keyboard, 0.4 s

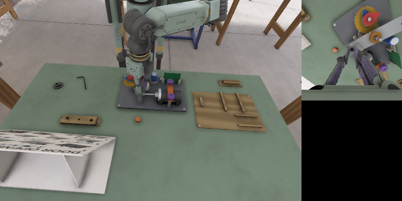R -22 454 408, 1 100 0, 53 0 85, 16. Base. Camera 1411, 3 80 60, 100 -4 0

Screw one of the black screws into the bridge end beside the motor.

> w5 q51
